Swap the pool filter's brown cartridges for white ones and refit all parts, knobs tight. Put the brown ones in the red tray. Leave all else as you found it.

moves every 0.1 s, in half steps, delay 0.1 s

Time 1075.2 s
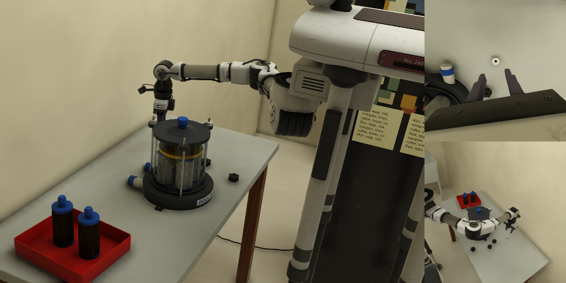C525 R470695673500600499509501600042e555622647

R500572500
R500548500
R500522500
hold
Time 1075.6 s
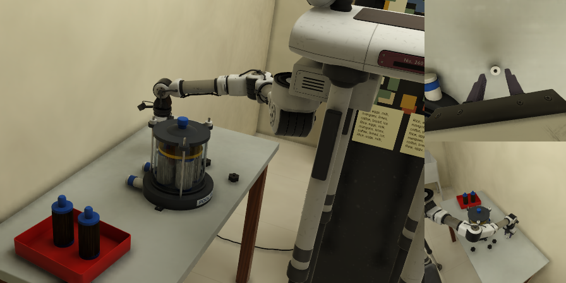C525 R470709673500600500509500600042e554628646

hold
hold
R500512503
R500524503
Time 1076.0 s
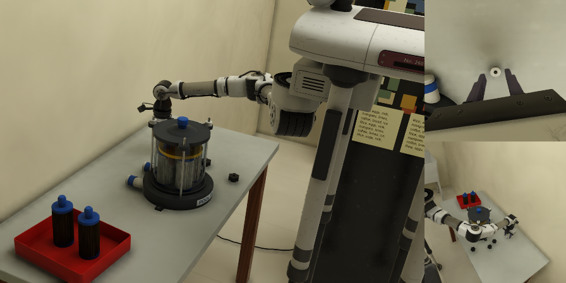C525 R470710674499600500509500600042e554628646

R500530500
R500524500
R500514500
hold
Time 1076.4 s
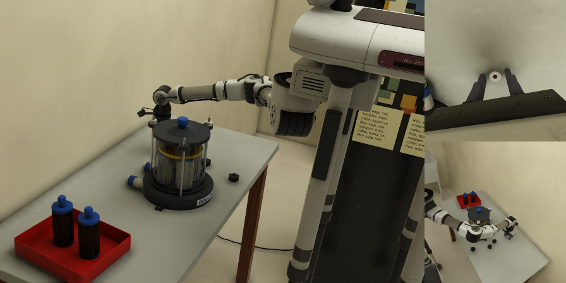C525 R470715673500600500509500600042e553631646

hold
R500500500502500499460
R500500500502500499460
R500500500500500500460
R500500500500500500461
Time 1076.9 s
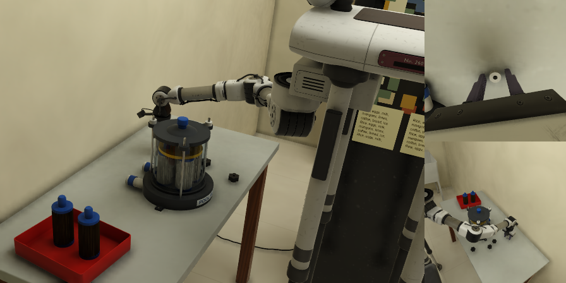C525 R470715673500600500509500600032e553630646

hold
hold
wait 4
R500486500
R500468500
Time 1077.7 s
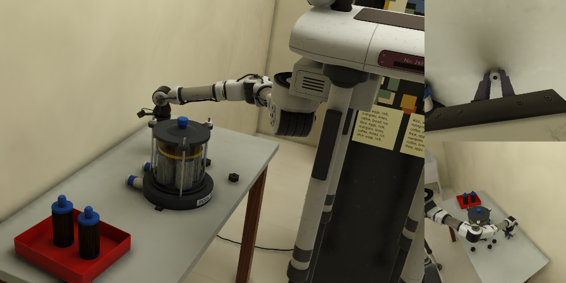C525 R470715673500600500509500600021e553630646

R502442499
R502422499e513468505
R500408497
R500404497
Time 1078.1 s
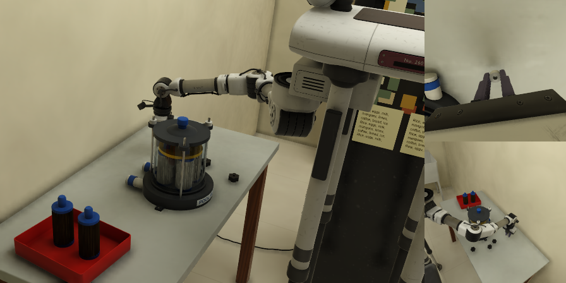C525 R470701673500600501509499600021e555623647

R504402485
R508402470497502500500
R516404440497504500500
R523404415500506500500
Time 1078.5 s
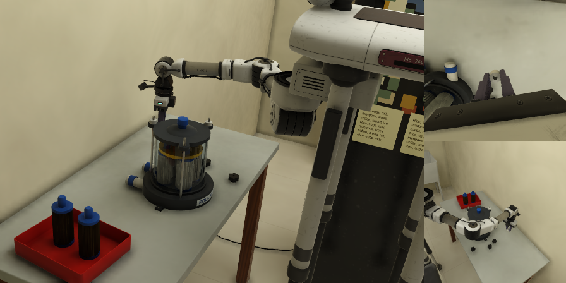C525 R471681669500600500510500600021e560612648

R528404391500506500500
R533404381499506498500
R532406376497506500500
R532406376497506500500
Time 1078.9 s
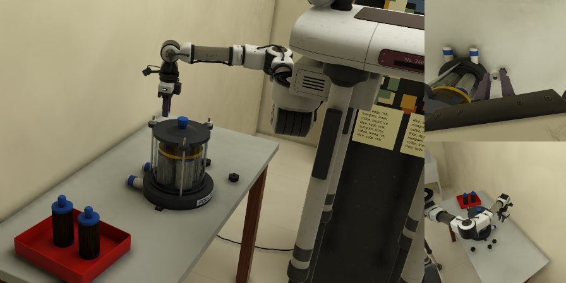C525 R477660647499600501514499599021e569600647

R532414376496506498500
R532426376498506497500
R532452376499508498500
R532476376497508500500
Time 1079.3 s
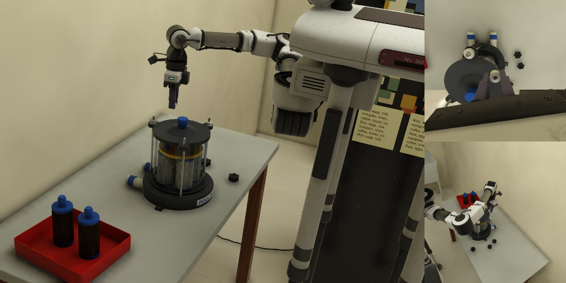C525 R484643622500600501518499598021e571589644

R532492376497506500500
R530500377497506500500
R528502381497506500500e464498498
R526506393497506500500e454516504
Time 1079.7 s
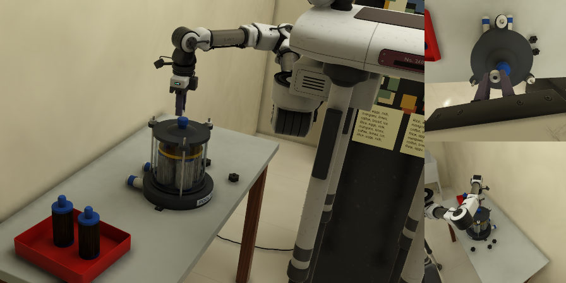C525 R491641596500600501523499597021e567584642

R519520420e457520506
R513534446498504501500
R506538471
R502534489
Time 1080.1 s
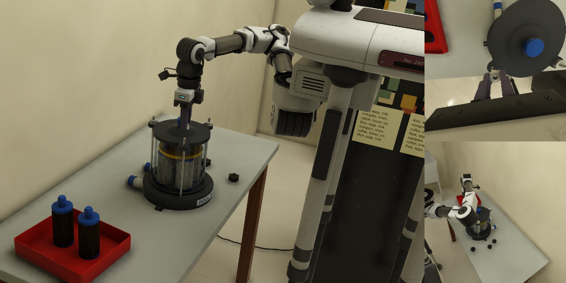C525 R495645581500600500526500596021e560587643

R499520498
hold
hold
hold
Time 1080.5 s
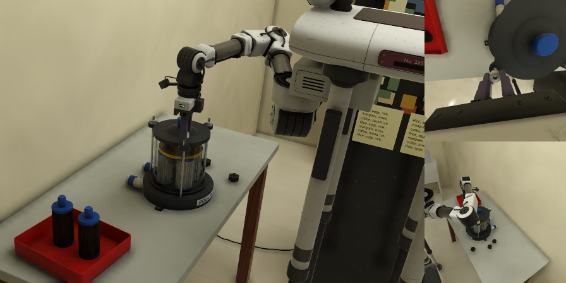C525 R495649581499600500526500596021e560588643

R501502502
R501506502
R500510500
R500510500
R500510500
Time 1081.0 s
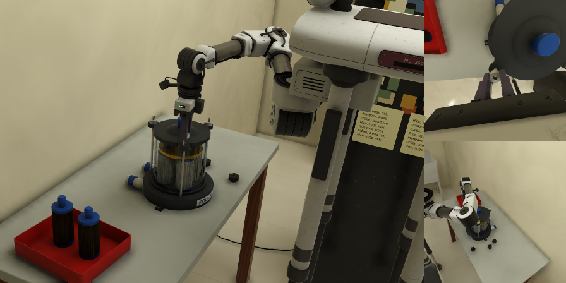C525 R495650581500600500526500596021e560589643

R500510500
R500510500
R500510500
R500510500
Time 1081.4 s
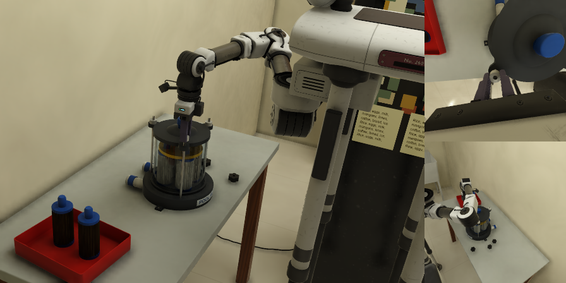C525 R495652581500600500526500596021e560589644

R500510500
R500510500
R500510500
R500510500
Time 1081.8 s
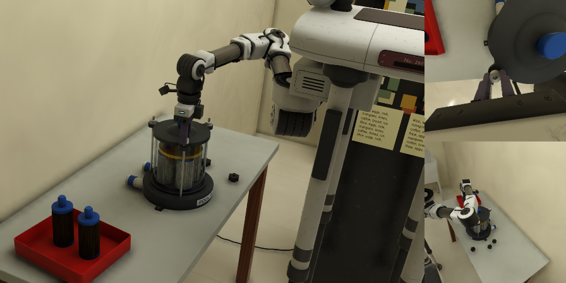C525 R495655581500600500526500596021e559590644

R500512500
hold
R500504500
hold
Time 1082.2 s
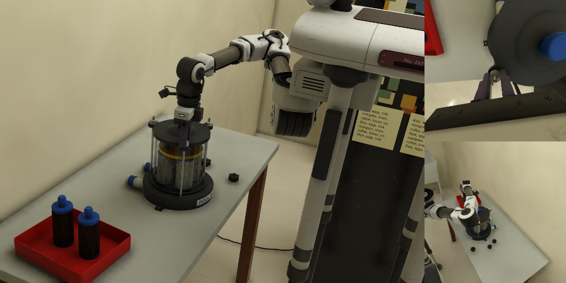C525 R495657581499600500526500596021e559591644

hold
R500500500500500500521
hold
hold
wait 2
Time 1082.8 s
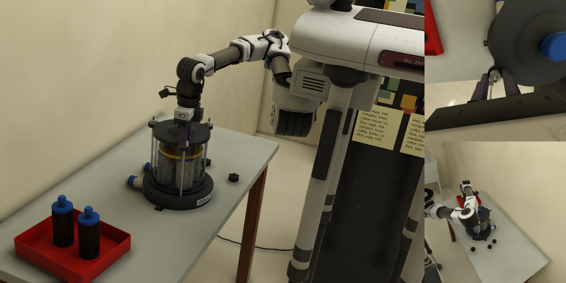C525 R495657581499600500526500596042e559591644

hold
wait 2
R500486500
R501470502502500499514
R509454509
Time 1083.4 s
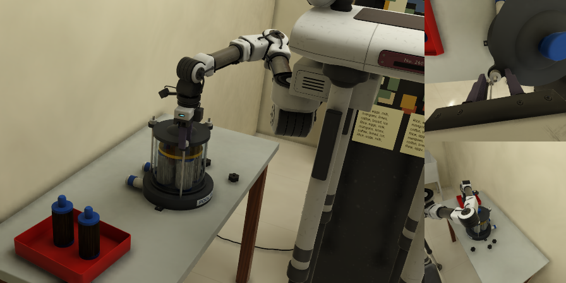C525 R495655581499600500526500596042e560589644

R520450520
R541464544
R559484566
R575496581499500498500e634542498
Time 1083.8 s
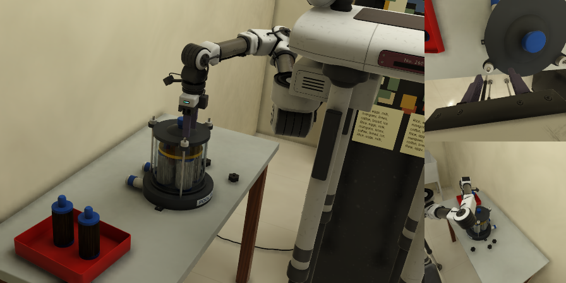C525 R501646588500600501526499596056e575590644

R584502590e643554486
R586514593
R587532595
R586560596
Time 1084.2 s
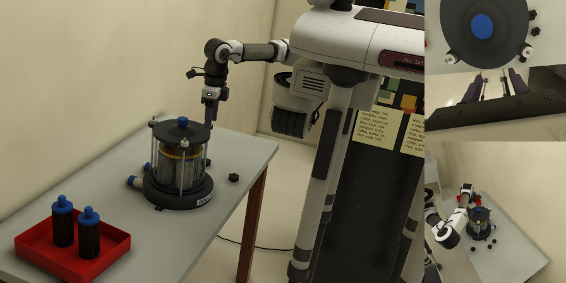C525 R518648606500600500526500596056e605602639

R585582594502502499500
R579596586
R568600574
R547600552
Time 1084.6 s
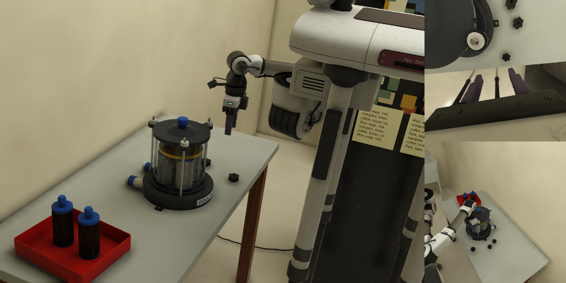C525 R535665625500600500527500596056e627618626

R528602532
R512602513
R503600505e503550490
R501598502e497552492
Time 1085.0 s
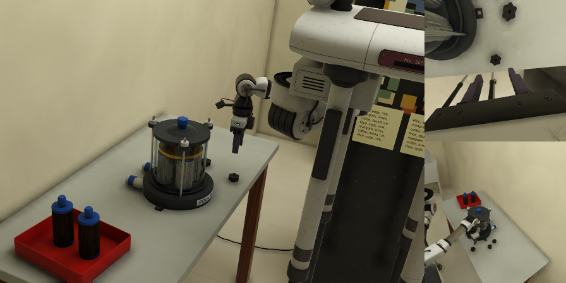C525 R540686630500600500527500596056e630628621

R501592502e497546492
R500568500e497532495
R500544500
R500520500500500500500
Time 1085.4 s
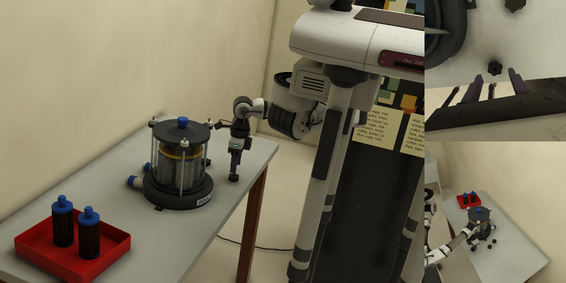C525 R540703630500600500527500596056e630635620

R500506500
hold
hold
R498508501
R498516501
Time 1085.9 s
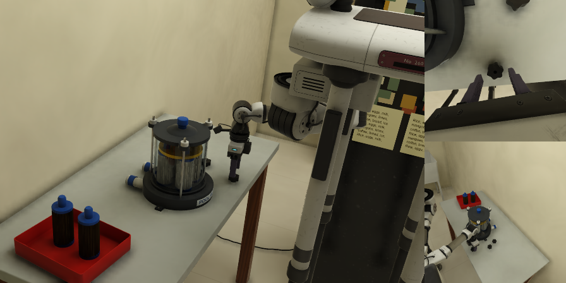C525 R540705631500600500527500596056e629636620

R498528501
R500534500
R500528500
R500518500
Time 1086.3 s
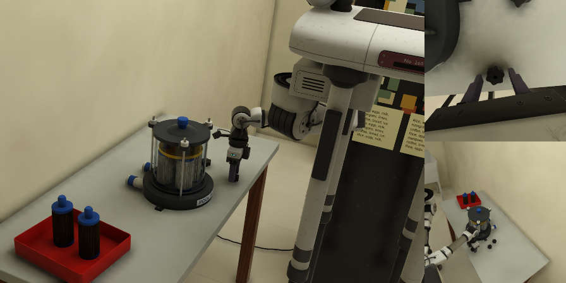C525 R540711631500600500527500596056e629638620

hold
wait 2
R500500500500500500460
R500500500500500500460
R500500500500500500460
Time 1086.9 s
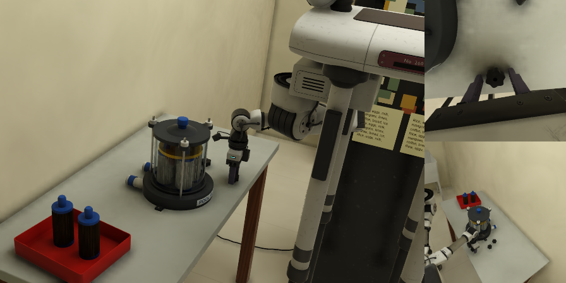C525 R540712631500600500527500596056e629639620

R500500500500500500460
R500500500500500500462
hold
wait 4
R500486500
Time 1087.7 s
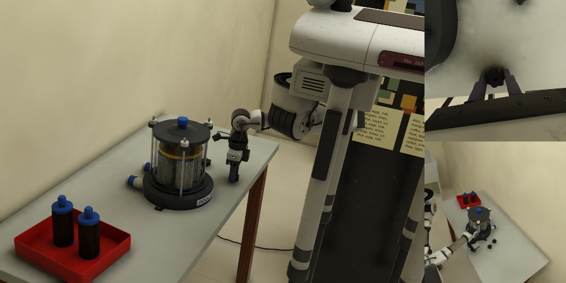C525 R540712631500600500527500596037e629639620

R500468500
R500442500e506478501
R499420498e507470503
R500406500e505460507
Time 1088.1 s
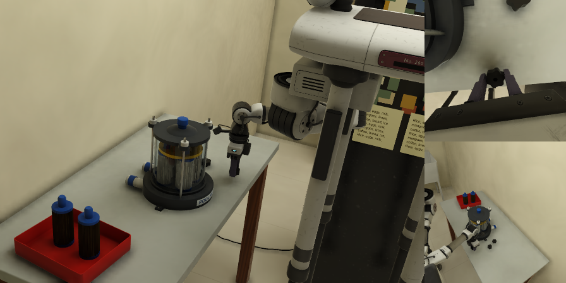C525 R540701631500600500527500596037e630634620

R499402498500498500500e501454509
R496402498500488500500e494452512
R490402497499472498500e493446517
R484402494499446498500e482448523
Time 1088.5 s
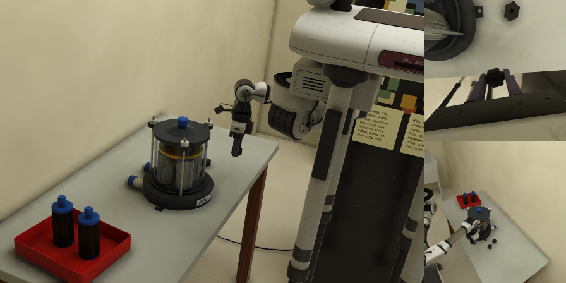C525 R539680630500600500518500598038e629624623

R477400492499420498500
R473400493499402498500
R470402492499394498500e467434526
R467406492500390500500e466432522
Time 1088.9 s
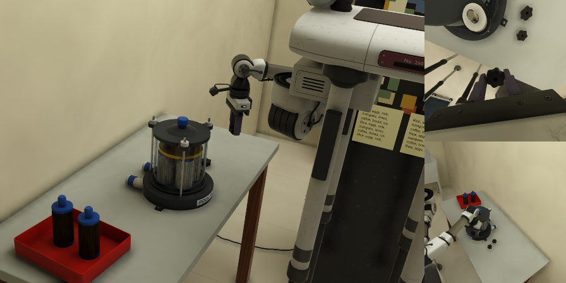C525 R534660629500600500455500589037e623612628

R469412490500390500500e464428516
R469434490499390498500e467448516
R470458492499390498500e468456513
R468482493499390498500e470478517
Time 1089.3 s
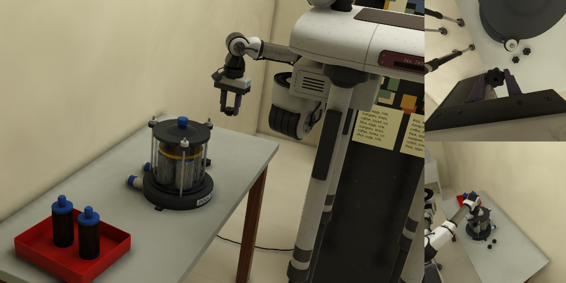C525 R528645627500600500405500530037e616600631

R470494492500392500500e466504522
R470502492499392498500e469506522
R470502492499390498500e467498519
R470500492500390500500e467506519
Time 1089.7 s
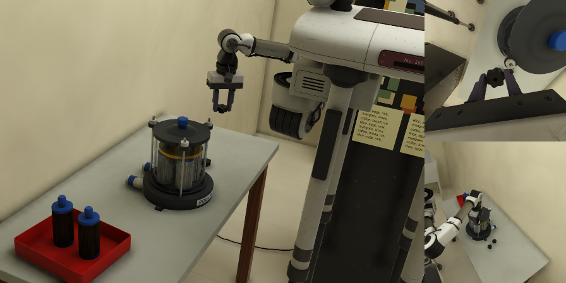C525 R521645625500600500412500453037e609599636

R470500492500392500500e470492514
R470500492500394500500e470494514
R473500493502400499500e467512519
R478502493500418500500e471526518
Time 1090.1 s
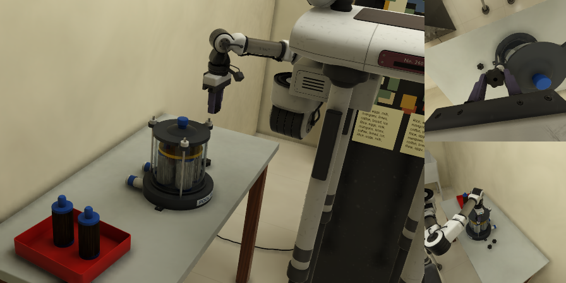C525 R515645624500600500469500405037e603600639

R485506496500440500500e479522512
R493516497500464500500e492516506
R496522498e495514503
R499516498500496500500
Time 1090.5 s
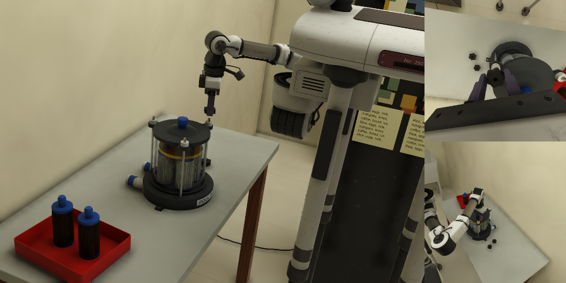C525 R513648623500600500498500400037e600604641

R500506500
hold
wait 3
R502500499
R502504499
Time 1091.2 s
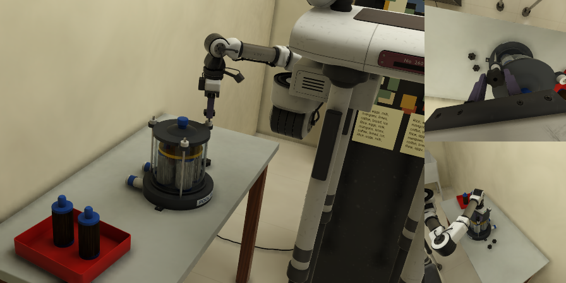C525 R513648623500600500498500400037e600605641

R500508500
R500510500
R500510500
R500510500
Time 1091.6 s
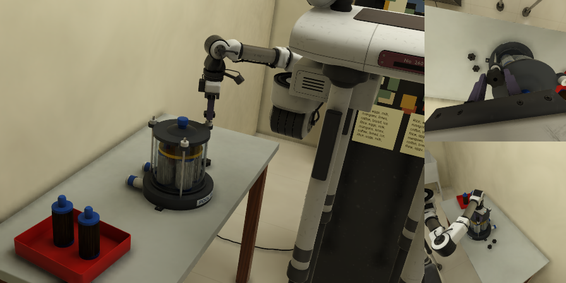C525 R513650623500600500498500400037e600606641

R500510500
hold
hold
R500500500
hold
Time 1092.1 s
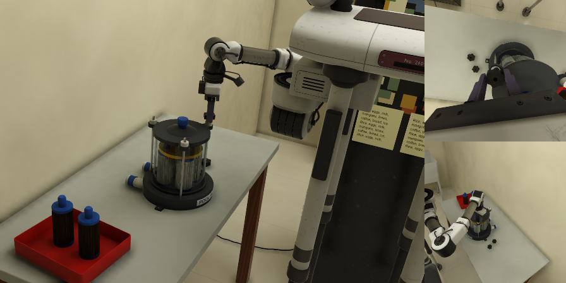C525 R513651623500600500498500400037e600606641

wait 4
R500500500500548500500
R500500500501598502500
R499500498501620502500
R497500500501620502500
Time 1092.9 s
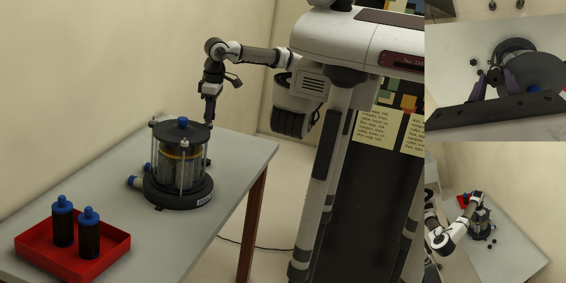C525 R513651623500600500455500410037e601602640

R497500500501620502500
R498500501501620502500
R498500501501620502500e504452485
R498500501501622502500
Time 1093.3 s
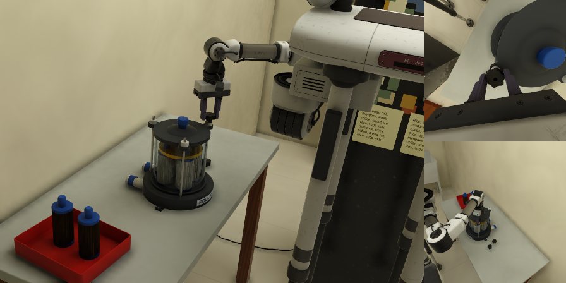C525 R513651623500600500403500476037e602593638

R498500501501622502500
R497500502502620503500e501484494
R497500502502620503500e500492497
R497500502502622503500e500500500
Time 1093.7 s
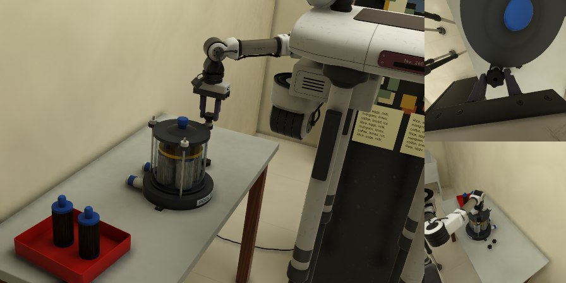C525 R513651623501600500419501559037e601587636

R498500504502622503500e503498498
R500500503502620503500e504506499
R500500503502620503500e504502499
R500500503502622503500e502494496
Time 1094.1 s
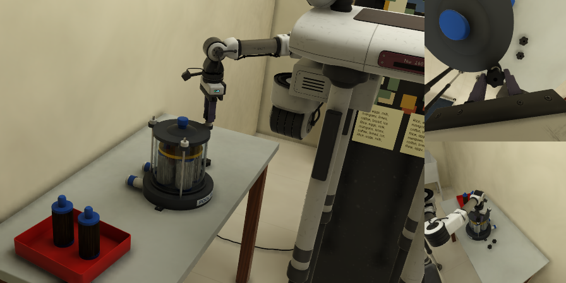C525 R513651623501600499493501600037e601588636

R500500503504622502500e502498499
R500500503504620502500e502500499
R500500503503620500500e501504502
R501500502503622500500
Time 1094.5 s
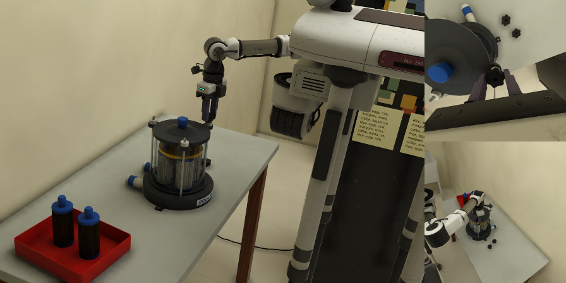C525 R513651623500600499572500570037e602588636

R501500502501622502500e502500499
R501500502501620502500e503496498
R501500502501620502500e498504501
R501500502501622502500e500496497
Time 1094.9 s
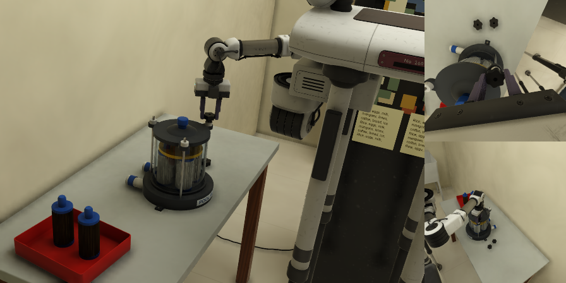C525 R513651623500600500599500490037e602587636

R501500502501622502500
R500500500501614502500
R500500500501572502500
R500500500501528502500
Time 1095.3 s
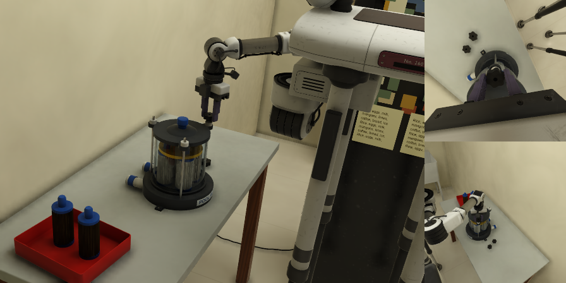C525 R513651623501600500560500420037e602581633

hold
hold
R501500502501500502510
hold
hold
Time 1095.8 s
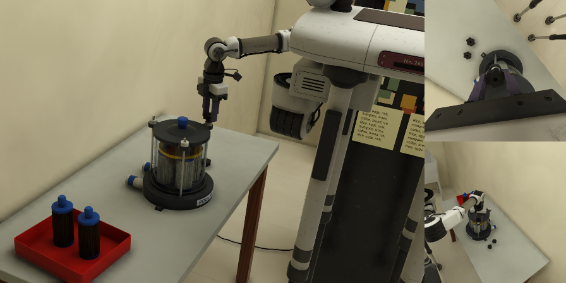C525 R513651623501600500556499417037e602581633

R500500500
R499500498500492500500
R499500498500452500500e501526512
R500500500500408500500
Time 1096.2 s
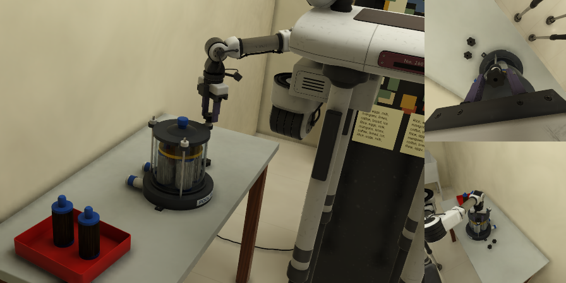C525 R513651623500600500561500420047e602583634

R500502500500386500500
R498500501499382498500
R500500500500382497500
R500500500502380499500
